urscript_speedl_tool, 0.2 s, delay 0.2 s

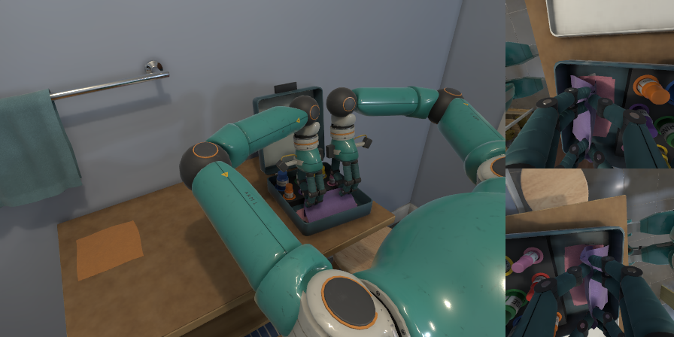R 218 531 711, 8 98 -19, 36 -21 -91, 0, tips 0 -7 144, 12 6 146, -12 6 146. L 122 532 671, 8 98 -18, -36 20 91, 0, tips 0 7 143, 12 -6 145, -12 -6 145. Camera 593, -3 54 84, 100 5 0

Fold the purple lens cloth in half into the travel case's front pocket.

speedl(in_tool([-0.001, -0.020, 0.032, 0.22, 0.00, 0.00]), a=5) # right
rq_move(255) # right
set_thumb([0.000, 0.000, 0.000]) # right
set_index([0.000, 0.000, 0.000]) # right
set_middle([0.000, 0.000, 0.000]) # right
speedl(in_tool([0.002, 0.021, 0.030, -0.22, 0.01, 0.00]), a=5) # left
rq_move(254) # left
set_thumb([0.000, 0.000, 0.000]) # left
set_index([0.000, 0.000, 0.000]) # left
set_middle([0.000, 0.000, 0.000]) # left
